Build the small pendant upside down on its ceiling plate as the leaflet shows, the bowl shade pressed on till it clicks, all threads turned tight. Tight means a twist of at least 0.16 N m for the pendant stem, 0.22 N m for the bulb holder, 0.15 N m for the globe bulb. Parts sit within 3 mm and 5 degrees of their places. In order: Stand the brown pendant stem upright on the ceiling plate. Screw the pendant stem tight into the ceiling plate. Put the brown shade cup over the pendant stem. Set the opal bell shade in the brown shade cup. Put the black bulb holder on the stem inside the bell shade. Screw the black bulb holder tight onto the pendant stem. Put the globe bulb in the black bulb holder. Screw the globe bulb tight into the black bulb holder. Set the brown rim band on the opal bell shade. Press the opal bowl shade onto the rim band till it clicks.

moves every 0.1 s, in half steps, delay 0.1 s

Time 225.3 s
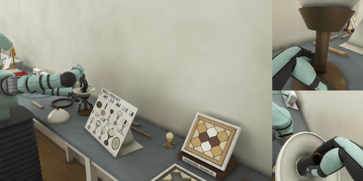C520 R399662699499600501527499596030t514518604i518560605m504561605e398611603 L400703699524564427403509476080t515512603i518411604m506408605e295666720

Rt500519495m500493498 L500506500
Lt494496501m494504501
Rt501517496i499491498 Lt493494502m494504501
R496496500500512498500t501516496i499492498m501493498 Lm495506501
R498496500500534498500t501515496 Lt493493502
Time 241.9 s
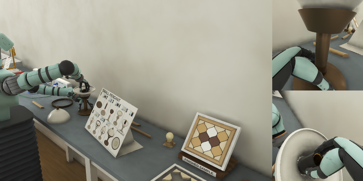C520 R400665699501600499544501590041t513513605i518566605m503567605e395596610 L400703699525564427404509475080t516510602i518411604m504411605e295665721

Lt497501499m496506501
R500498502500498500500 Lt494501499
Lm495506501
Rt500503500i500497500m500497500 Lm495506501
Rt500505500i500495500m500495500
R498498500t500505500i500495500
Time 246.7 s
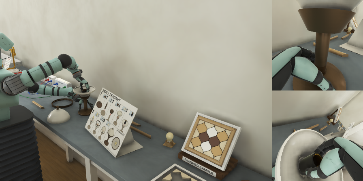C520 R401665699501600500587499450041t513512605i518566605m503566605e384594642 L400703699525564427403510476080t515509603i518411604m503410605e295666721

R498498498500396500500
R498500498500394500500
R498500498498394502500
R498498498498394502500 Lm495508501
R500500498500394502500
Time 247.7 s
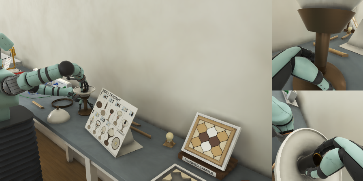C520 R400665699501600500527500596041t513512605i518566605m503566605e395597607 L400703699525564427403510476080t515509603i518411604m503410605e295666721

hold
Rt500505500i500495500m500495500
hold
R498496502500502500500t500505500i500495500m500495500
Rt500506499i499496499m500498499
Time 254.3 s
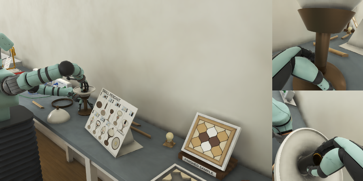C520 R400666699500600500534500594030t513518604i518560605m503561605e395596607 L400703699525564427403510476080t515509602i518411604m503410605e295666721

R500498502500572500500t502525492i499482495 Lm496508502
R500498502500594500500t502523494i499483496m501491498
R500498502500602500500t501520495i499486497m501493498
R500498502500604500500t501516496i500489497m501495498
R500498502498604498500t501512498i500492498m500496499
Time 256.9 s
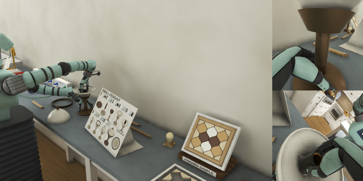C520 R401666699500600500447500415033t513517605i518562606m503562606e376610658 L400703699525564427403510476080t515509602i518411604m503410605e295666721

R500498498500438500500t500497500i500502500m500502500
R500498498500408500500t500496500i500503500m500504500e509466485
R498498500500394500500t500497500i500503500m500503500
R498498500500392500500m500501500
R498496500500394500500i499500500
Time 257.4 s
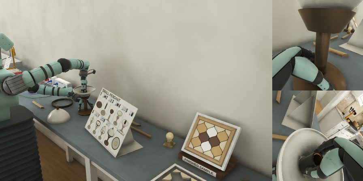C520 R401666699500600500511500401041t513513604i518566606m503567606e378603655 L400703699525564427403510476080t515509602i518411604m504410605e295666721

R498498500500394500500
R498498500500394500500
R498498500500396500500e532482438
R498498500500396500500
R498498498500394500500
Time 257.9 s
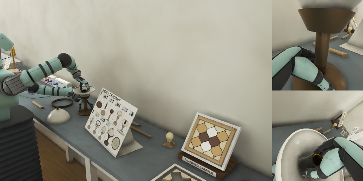C520 R400666699501600500591499459041t513512604i517566606m503566606e384593641 L400703699525564427403510476080t515509603i518411604m503410605e295666721

R498498498500394502500
R498500498498394502500
R498500498500396502500
R500500498500394502500
R500500498500394502500
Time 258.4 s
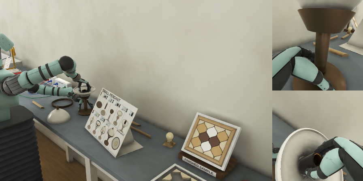C520 R400666699501600499582500557041t513512604i517566606m503566606e393593618 L400703699525564427403509476080t515509602i518411604m503410605e295666721

R500500498500402502500
R502496500502440502500
hold
R500500502
hold
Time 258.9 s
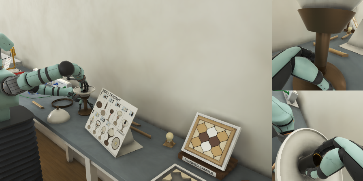C520 R400666699501600500527499596041t513512604i517566606m503566606e395597607 L400703699525564427403509476080t515509602i518411604m503410605e295666721

hold
R500498500
Rt500505500i500494500m500494500
hold
Ri500494500m500494500
Rt500501500m500499500
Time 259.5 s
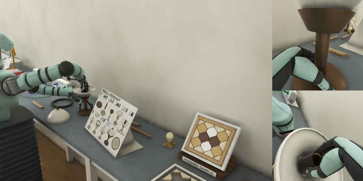C520 R400666699500600500528500596034t513515605i517562606m503562606e395597607 L400703699525564427403509476080t515509602i518411604m503410605e295666721

R500498500500504500500t501515497i500489497m500495498
R500498500500508500500t502529491i500481493m501491496
R498498500498518500500t503532489i499478493m501490496
R498498500498536500500t502528491i499481494m501492497
R498498500500560500500t502525493i499483495
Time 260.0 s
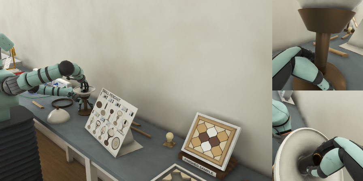C520 R400666699500600499538501592030t513517604i518560605m504560605e395596608 L400703699525564427403509476080t515509602i518411604m503410605e295666721

R500498500500584498500t501517496i499487497m500494499
R500498502500598498500t501515497i499489498m500495499
R500498502502604498500t501514497 Lm495507502
R500498500500604498500t502513497i499490498
R500498500500604500500t502512498i499492498m500496499
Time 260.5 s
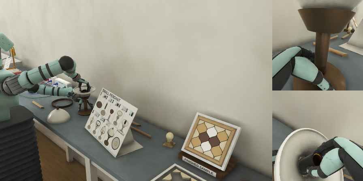C520 R400666699500600500595500531031t512516604i518560606m504560605e392593622 L400703699525564427403510476080t515509603i518411604m503410605e295666721

R502498500500604500500t502510498
R500498500500604500500t502511498
R500498500500602500500t502514497
R500498500498602500500t503516497i500490498m500496499
R500498498498604500500t503517496i500489497m500495498 Lm495507501
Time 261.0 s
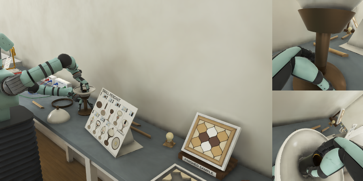C520 R401666699500600500578500437031t512516604i518560605m503560605e383594643 L400703699525564427403510476080t515509603i518411604m503410606e295666721

R500498498500602500500t503518496
R500498498500602500500t503517496i499489497
R500498498500602500500m500495499
R500498498500602498500 Lm496507500
R498498498502602498500t503518496i499488497m500494499
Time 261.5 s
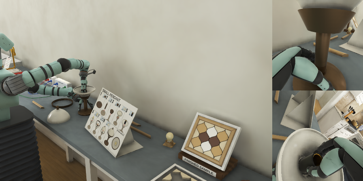C520 R401666699500600499488500401031t513517604i518560605m503561605e377604656 L400703699525564427403510476080t515509603i518411604m503410606e295666721

R498498498502578500500
R500498498500536502500t503516496i499487497
hold
hold
Rt502515497i499488497
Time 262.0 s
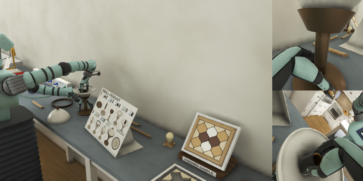C520 R401666699500600499445499417031t514517604i518561606m503561606e376611659 L400703699524564427403509476080t515509602i518411604m503410605e295666721

Rt501507499i499494499m500497499 Lm495508502
R500498498500494498500t499500500i500499500m500499500
R500498498500488498500t500499500i500501500m500501500
R500498500502478500500t500499500i500501500m500502500 Lm496508502
R500498500502454500500t500498500i500502500m500502500
R500498498500422500500t500497500i500502500m500503500
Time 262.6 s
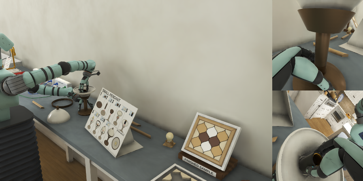C520 R401666699501600500452500412034t514516604i518563606m503563606e376610659 L400703699525564427403510476080t515509603i518411604m503410605e295666721

R500498498498400500500i500503500m500504500e508466483
R500498500498394500500
R498498500500392500500t499499500m500501500 Lm496508501
R498498500500394500500i500500499
R500498500500394502500m501499500
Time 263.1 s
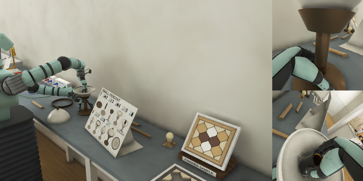C520 R401666699501600500541499409041t514513604i518567606m503567606e379599652 L400703699525564427403510476080t515509603i518411604m503410605e295666721

R498498500500394502500
R498498498500396500500
R498498498500396500500
R498498500500394502500
R498498500500394502500
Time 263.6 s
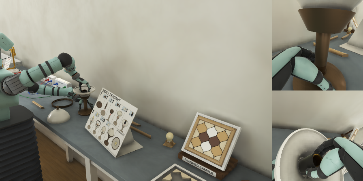C520 R400666699501600500599499488041t513513604i518566605m504566606e387591635 L400703699525564427403510476080t515509603i518411604m503410605e295666721

R498500498500394500500
R498500498500394500500 Lm496508501
R500500498498394502500
R500500496498394504500
R502498500502420502500
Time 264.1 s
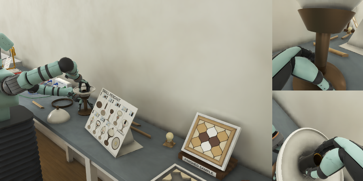C520 R400666699501600499560500580041t513513604i518566605m504566606e394593612 L400703699525564427403510476080t515509603i518411604m503410605e295666721

R504496504504464502500
R502498502500492502500
hold
hold
R498500500t500505500i500496500m500494499
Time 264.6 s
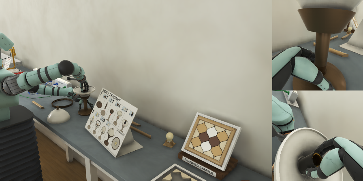C520 R400666699500600500527500596041t513513604i518566605m504566606e395596608 L400703699525564427403509476080t515509602i518411604m503410605e295666721

R496500500500502500500
Rt500505500i500495501m500494500
R498498500500502500500t500501500i500496500m499500500
R498498500500506500500t500499500i500496500
R500498500500510500500t501508499i500496499m500496499 Lm496507501
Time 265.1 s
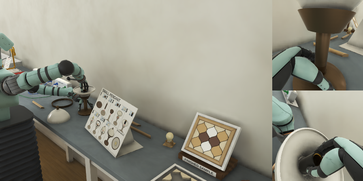C520 R400666699500600500529500596034t513516605i518562605m503563606e395596608 L400703699525564427403509476080t515509602i518411604m503410605e295666721

R498498500500526500500t502523494i499487497m501491498
R498498500500548500500t502526492i499485496m501490497
R500498502500574500500t503527491i499484495
R500498502500596500500t503529489i499481494m500489496
R500498502500606500500t504531488i499479493m500488496
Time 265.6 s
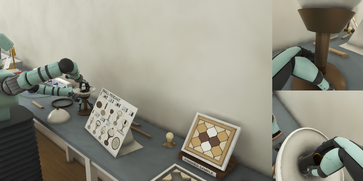C520 R400666699500600500569500572030t513519604i518561605m503562605e394594612 L400703699525564427403509476080t515509602i518411604m503410605e295666721

R500498502500608498500t504534485i498477492m501487495
R502498502500608498500t505537483i498476491m501486495
R502498500498606500500t504535485i498477492
R502496500498608500500t504534486i499478493m501488496
R502496500500608500500t504530489i499480494m501489497
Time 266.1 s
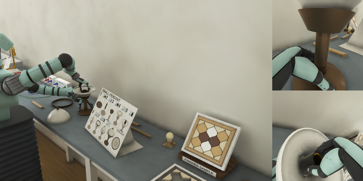C520 R400666699500600500598500478029t513519604i518560605m503561605e387591635 L400703699524564427403509476080t515509603i518411604m504410605e295666720

R500498498500606498500t503527490i499483495m501490497 Lm496508502
R500498498500600498500t504524492i498486496m501491497
R498496498500570500500t505521494i498487497m501492498
R498496496500536500500t507519495i498489497
R498498496500522500500 Lm495507501
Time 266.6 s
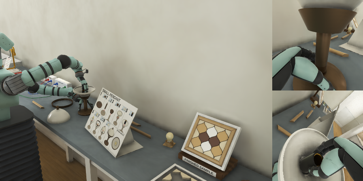C520 R401666699501600500549500413030t509519604i519560605m504562605e379597651 L400703699525564427403509476080t515509602i518411604m504411606e295666721

R496498496500522500500t509519495
R496496498500522500500t510522494i498487497
R498496498500522502500t510528490i498482494m500489496
R498498498500522502500t511532488i497479494m500487496
R498498498500520500500i497479493
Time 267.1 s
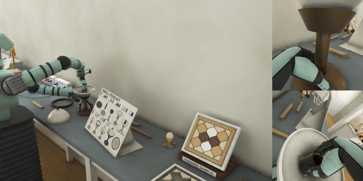C520 R401666699500600500529500404030t509518604i520560605m504562605e378599653 L400703699525564427403509476080t515509602i518411604m504411605e295666721

R498496498500522500500t512533487
R498496498500522500500t512532487m499488496
R498496498500522500500t512531488i499481494
R498496498500524500500t513528490i499482495m499489497
R498496498500524500500t513527491i498483495m500490497 Lm495506501
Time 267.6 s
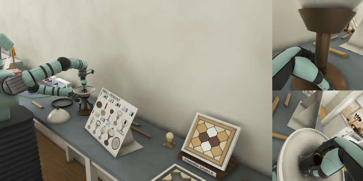C520 R401666699501600500510499400029t508519604i519560605m503561605e377602656 L400703699524564427403509476080t515509602i518411604m504411605e295666721

R498498498500524500500t514524492i497485496m500491497
R498498498500524500500t515523493i497486496
R498496498502524500500t515521494i498487497m500492498
R498496498502524500500
R498498498500524502500t514521494 Lm494506501
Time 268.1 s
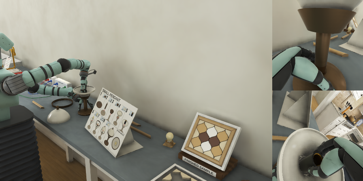C520 R401666699501600500489500401030t513519604i519560605m503562606e376604657 L400703699524564427403509476080t515509602i518411604m504410605e295666721

R496498500500524502500t508523493i498486496m500490497
R494498501500524500500t508526491i498484495m500489496
R492498501500524500500t503523492i498484495m500487496
R492498501500524500500t500520493i498485495
R492498503500524500500t500519494i498486496
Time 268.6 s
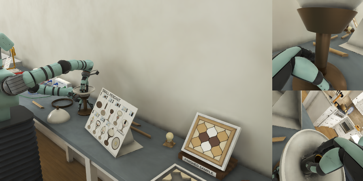C520 R401666698501600500468500405024t520523604i519558605m503563606e376607658 L400703699524564427403509476080t515511602i518411604m502410605e295665721

R492498503500522500500t500519494i498488496 Lm496506500
Rt496512496i499491497
R492498505500504502500t495507498i499494498m501493498 Lt497494501
R490498505t494504499i499496499 Lt496494501m497507501
Rt494503499i499498499 Lt495494501
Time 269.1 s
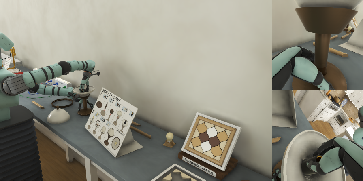C520 R402666698500600500457500410020t520526603i518555604m503562605e376609659 L400703699524564427403509476080t515512601i518411604m502410604e295665721

Rt494503499m501491497
R492498503500500500500t493505499i500497499 Lm497507502
Rt493509497i500494498m501490496
Rt493513496i500492498m500489496
hold
Rt493517494i499489497m500485496 Lm497508502
hold
Rt492515495
Rt491514496i500492498m501488497
Rt491512496i500494498m501490497
Rt490509497i500496499m501491497 Lm497508501
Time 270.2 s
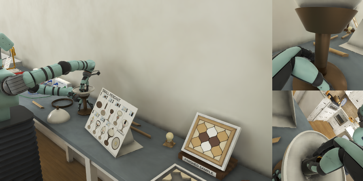C520 R401666698501600500456500410019t519525604i518554604m503561606e376609658 L400703699524564427403509476080t515512601i518411604m503410605e295665721

Rt490505499i499499500m500492498
Rt491503499i499500500m500492498
Rt491502499m500493498
Rt492502499i500500499 Lm498508501
hold
Rt491504499i500498500m501489497
Rt490509497i500494499m501488496
Rt490513495i500492498m500486495 Lm497508502
Rt489512496m500487496
Rt489510496i500495498m500488496
Rt494505499i500498500m500494499
Rt501500500i500501500m501500500
Rt500499500i500501500m500501500
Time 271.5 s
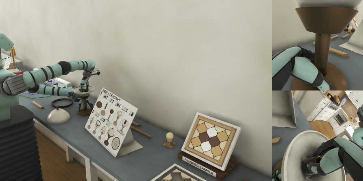C520 R401666698501600500456500410020t518524604i519554604m504561606e376609658 L400703699524564427403509476080t515512601i518411604m504410605e295665721

Rt499498500i500501500m500501500
Rt498497500i499501500m500501499 Lm497508501
Rt498497500i499501500m500501499
Rt495491501i499507500m500504499
Rt493489501i498508500m499504500
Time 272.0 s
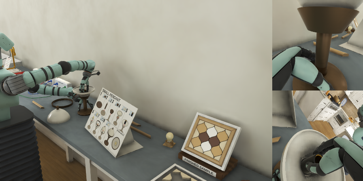C520 R401666699500600500456500410028t520522604i519559605m504566606e376609658 L400703699524564427403508476080t515512601i518411604m503411605e295665721

Rt493490501i498508500m499503500
Rt496496500i498505500m499499500
Rt499500500i500501500m500497500
R498500496500496500500i500498500
R498500498500490500500 L496500498
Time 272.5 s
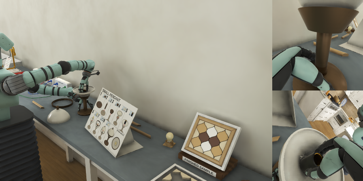C520 R401666699500600500456500410044t513512605i517568605m503568605e376609659 L400703699524564427403509476080t515511602i518411604m503410605e295665721

R498498498500482500500 L496488498
R498498498500466500500 L494484501
R498496498500448500500 L490488501t498496501
R496496496500438500500e507480487 L488496499t501500501m500503500
R494496497500436500500 L490504499t502503501m500502500
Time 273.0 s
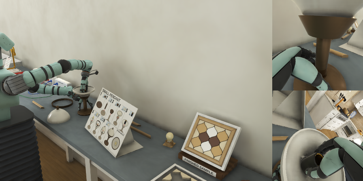C520 R401666699500600500482500402041t513513605i517566605m504567605e376605658 L400701699524564427403508476080t510506602i518411604m501415606e294666723

R496496498500450498500 L494510499t502504501m501501500
R498498498500478500500 L496514498t499503500m500501500
L498514498m499501500
R500500500500500500500 L498512498t499501500m497501501
Lm496501501
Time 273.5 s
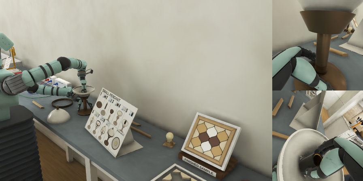C520 R400666699500600500518500402041t513513605i517566605m504566605e378601655 L399703699525564427404510475080t514511603i518411604m506412605e293666722

R502498498 Lm496501501
Lt497498501m496503501
R498498498t500505500i500495500m500495500 Lt496497501m495503501
R494498499
R494498497500506500500i500495500m500495500 Lt495497501m494503501
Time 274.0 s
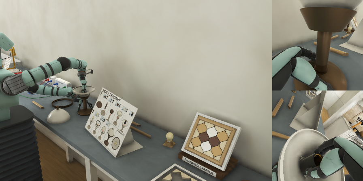C520 R400666699500600500518499402039t513513605i517565605m504565605e378601655 L399703699525564427403509476080t515513603i518411604m506410605e293667722

R496498498500514500500t500501500i501500500m500499500 Lt495496501m494504501
R498498498500520500500t501515496i500491498m500495498
R498498498500524500500t502530490i499482495m500490497 L498506498m494504501
R500498498500524500500t504540482i499474491m500486495 Lt495495501
R500498498500524500500t504535486i499477493m500488496 Lm494505501
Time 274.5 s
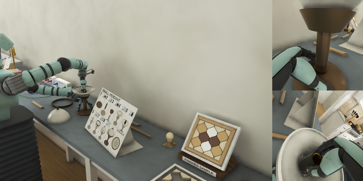C520 R400666699501600499503499400031t513518604i518561605m504562605e377603656 L399703699525564427403509476080t514512603i518411604m505409605e293667722

R498498498500524500500t505537483i498476491m500486495
R498498498502522500500t507537483 Lt495494502
R496498498502522500500t508535485i498479493m500487496
R494498499500524500500t509531488i499481494m500488496 Lt495493502
R494498499500526500500t510528490i499484495m500490497 Lt495492502m494505501
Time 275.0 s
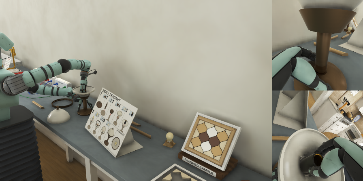C520 R400666699501600500482500402029t508519604i518560605m503562605e377605657 L399703699525564427403510476080t513513602i518411604m504410605e293667722

R494498499500526502500t511525492i498487496
R494498499500526502500t513522493i498488497m500491497 Lt495492502
R494498501500526500500t514521494i498490498 Lt495491502
R494498501500520500500t515520495m500492498
Rt515520494
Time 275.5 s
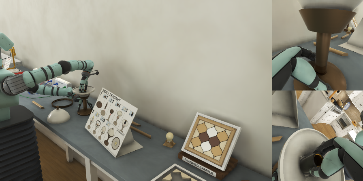C520 R400666699501600500461500408029t507519604i519559605m503563605e377608658 L399703699524564427403509476080t513513603i518411604m504410605e293667722

Rt515522493i497488496m500491497 Lt495490503
hold
Rt515527491i497484495m500489497 Lm494506501
Rt508514497i498492498m500495499 Lt495489503
Rt499500500i500500501m500500501
Rt500499500i500501500m500501500 Lm494507501
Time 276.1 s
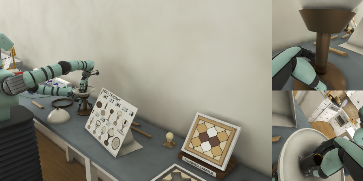C520 R400666699501600500458500409029t508519604i520559605m503562605e377609658 L399703699524564427403509476080t513512603i518411604m503409605e293666722

Rt500499500i500502500m500502500
Rt501498500i499502500m500503500
R498498498t501498500i500502500m500503500 Lt494489502
Rt502495500i499504500m500503500 Lm495508501
Rt503496500i498503500m500501500
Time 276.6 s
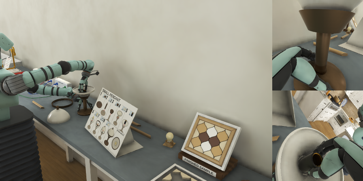C520 R399666699500600500457500410036t508515604i520563605m503565605e377609658 L399703699524564427403509476080t513511603i518411604m503409605e294666722

Rt504498501 Lm495509501
hold
R500492498500488500500
R500480498500468500500 Lm495510501
R500472500500452500500
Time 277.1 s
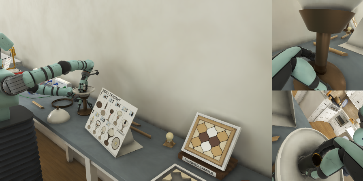C520 R400665699501600500460500408041t512512605i518566605m503566605e377608658 L399703699524564427403509476080t513511603i518411604m503409605e294666722

R500470500500448500500 Lm496510501
R498472498500448500500 Lt495488503
R498472498500448500500
R500472500500448500500 Lm496511501
R500472500498448500500
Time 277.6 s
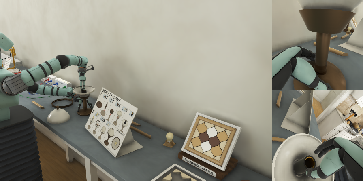C520 R399658699501600500508500400041t512512605i518566605m503566605e376597655 L399703699524564427403509476080t513511603i518411604m503409605e294666722

R500472498498448500500e506472477
R500472498500448500500e507470473
R500472500500448500500e505470473 Lt494488503
R500472500500450500500 Lm496512502
R500476500500462500500
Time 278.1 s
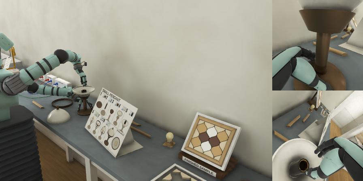C520 R399651699501600500556499417041t512512605i518566605m503566605e377587648 L399703699524564427403509476080t513511603i518411604m503409605e294666722

R500488500500482500500
Lt494487503
Lm496513502
hold
hold
